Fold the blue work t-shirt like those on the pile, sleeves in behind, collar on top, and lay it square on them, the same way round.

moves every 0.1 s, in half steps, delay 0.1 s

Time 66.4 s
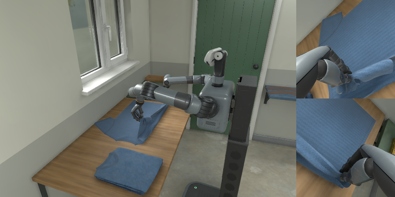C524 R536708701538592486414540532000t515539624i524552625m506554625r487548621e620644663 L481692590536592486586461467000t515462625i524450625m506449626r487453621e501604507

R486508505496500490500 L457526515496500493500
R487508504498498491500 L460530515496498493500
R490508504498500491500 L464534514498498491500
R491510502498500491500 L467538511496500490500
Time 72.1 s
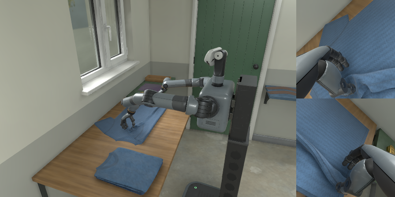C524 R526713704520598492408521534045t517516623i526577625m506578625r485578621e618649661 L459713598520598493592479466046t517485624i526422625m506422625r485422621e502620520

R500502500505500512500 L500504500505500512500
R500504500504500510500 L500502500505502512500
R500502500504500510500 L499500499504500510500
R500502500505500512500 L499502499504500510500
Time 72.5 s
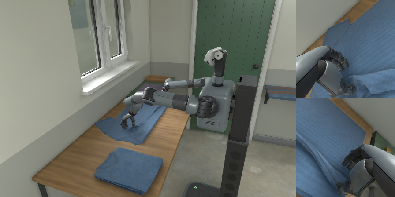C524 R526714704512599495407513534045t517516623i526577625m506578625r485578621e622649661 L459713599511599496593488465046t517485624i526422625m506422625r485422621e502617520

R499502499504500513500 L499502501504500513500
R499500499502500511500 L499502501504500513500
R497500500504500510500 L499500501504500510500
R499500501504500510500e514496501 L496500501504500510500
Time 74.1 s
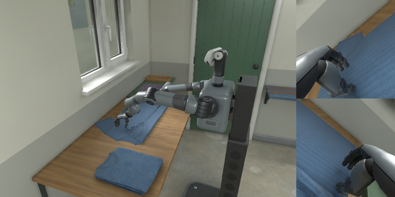C524 R510714710484599506407483534045t517516623i526577625m506578625r485578621e619656659 L442714605485599506592516465046t517485624i526422625m506422625r485422621e506620528

R473498509503500506500 L470498512503500506500
R474494507 L474496510503500506500
R477486508 L480492508503500506500
R478480509 L483486505
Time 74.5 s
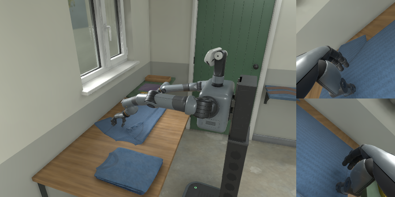C524 R503714712481598507408480533045t517516623i526577625m506578625r485578621e612657658 L435713607481598507592520466046t517485624i526422625m506422625r485422621e507626530

R480474508 L486476505
R481468506 L487470504
R486470505 L491466502
R490472504 L496468501
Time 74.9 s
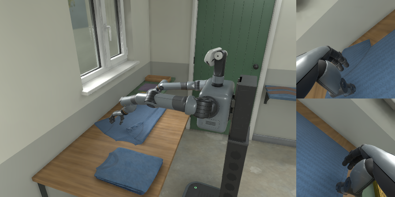C524 R499708714481598507408480533045t517516623i526577625m506578625r485578621e607655658 L432708608480598507592521466046t517485624i526422625m506422625r485422621e507626530

R494478503 L497476500
R497486503 L499484501
R499494501 L500492500
R500498500
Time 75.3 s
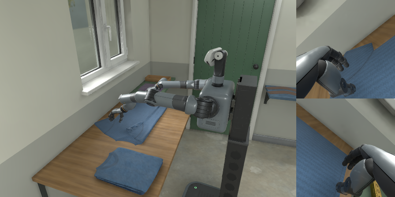C524 R498704715481598507408480533045t517516623i526577625m506578625r485578621e606653658 L432703609480598508591521466046t517485624i526422625m506422625r485422621e506623529

hold
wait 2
R501500499 L501500499
R504500499 L504500499 B502500500
R506498497 L506500497 B503500500
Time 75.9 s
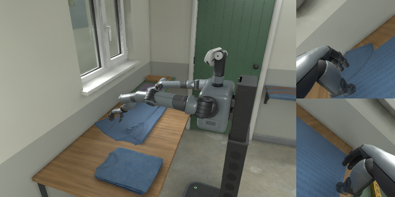C524 R498704714481598507408480533045t517516623i526577625m506578625r485578621e606653658 L432703608480598508592521466046t517485624i526422625m506422625r485422621e506623528

R507500496 L507500496 B504500500
R510502493 L509500495 B505500500
R513498493 L512498495 B507500500
R513498493 L514500492 B508500500
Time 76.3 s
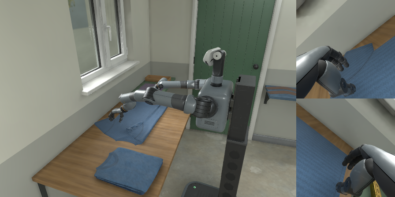C524 R498704714481598507408480533045t517516623i526577625m506578625r485578621e607653660 L432703608480598508592522466046t517485624i526422625m506422625r485422621e504620528

R516502494 L514500492 B509500500
R517500492 L517500492e503476497 B510500500
R520500489499500501500 L520500489e504474504 B511500500
R520498489 L523498490e501476499 B512500500
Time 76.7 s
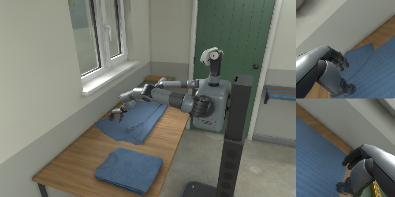C524 R498704715481598507408480533045t517516623i526577625m506578625r485578621e608653662 L432703609480598508591522466046t517485624i526422625m506422625r485422621e501616529

R522500488 L523500490e502478496 B512500500
R525500488 L523500487 B513500500
R526500487e534488504 L526500487 B514500500
R526500487 L527500488 B515500500
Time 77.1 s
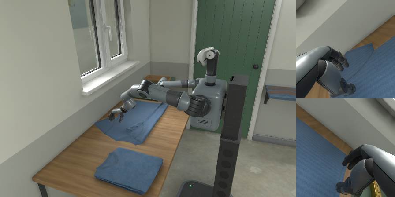C524 R498704714481598507408480534045t517516623i526577625m506578625r485578621e610653665 L432703608480598508591522466046t517485624i526422625m506422625r485422621e496610531

R527502485500500500500 L526500487 B515500500
R527500485 L527500485 B516500500
R530498486 L530498486 B516500500
R530500486 L530500486 B516500500
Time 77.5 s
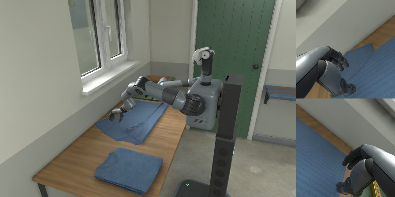C524 R498704714480598507408479534045t517516623i526577625m506578625r485578621e612650668 L432703609480598508591522466046t517485624i526422625m506422625r485422621e491606533

R530500486 L530500486 B517500500
R530500486 L529500484 B517500500
R529500484 L527500485 B517500500
R529500484 L530500486 B517500500
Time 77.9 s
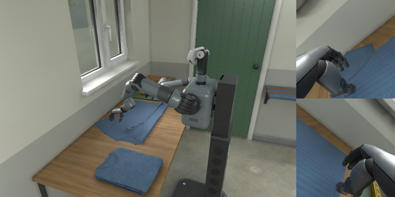C524 R498704715481598507408479534045t517516623i526577625m506578625r485578621e613648671 L432703609480598508591522466046t517485624i526422625m506422625r485422621e485601535

R530500486 L530498486 B517500500
R529500487 L530500486 B516500500
R527500485 L529500484 B515500500
R527498485 L527498485 B515500500
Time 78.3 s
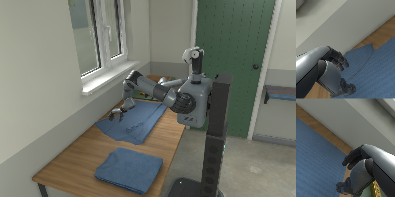C524 R498704715481598507408479534045t517516623i526577625m506578625r485578621e613644674 L432703609480598508591521466046t517485624i526422625m506422625r485422621e479598538

R529498487 L526498487 B515500500
R526500487 L526500487e507486502 B515500500
R525500488 L525500488 B514500500
R523502490 L523500490 B513500500
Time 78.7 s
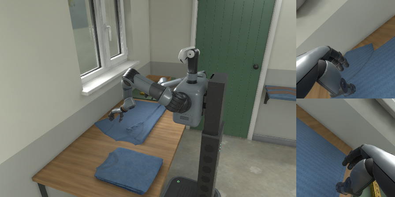C524 R498704715481598507408479534045t517516623i526577625m506578625r485578621e612641675 L432703609480598508591522466046t517485624i526422625m506422625r485422621e475594540

R522500488 L523500490 B512500500
R522498488 L520500489 B511500500
R519498491 L519500491 B510500500
R514500492 L517500492 B510500500
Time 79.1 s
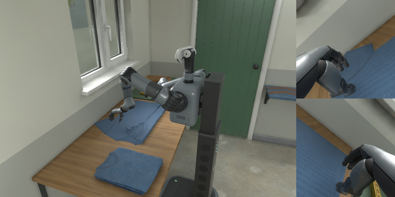C524 R498704715481598507408479534045t517516623i526577625m506578625r485578621e612637676 L432703609480598508591521466046t517485624i526422625m506422625r485422621e470593542

R514500492 L514500492 B509500500
R513500493 L513500493 B507500500
R512500495 L512500495 B506500500
R510498493 L509498495 B505500500
